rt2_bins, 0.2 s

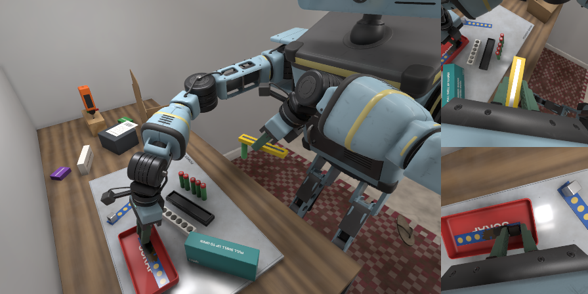R 693 -148 40, 27 0 -96, -3 -100 -1, 26. L 360 -68 241, 17 -55 -82, -96 -28 -1, 24. Base. Camera 736 298 591, -46 -68 -57, -81 58 -3

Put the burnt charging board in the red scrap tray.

0 128 128 128 128 128 128 178 128 128 128 128 128 128 221 128 128 128
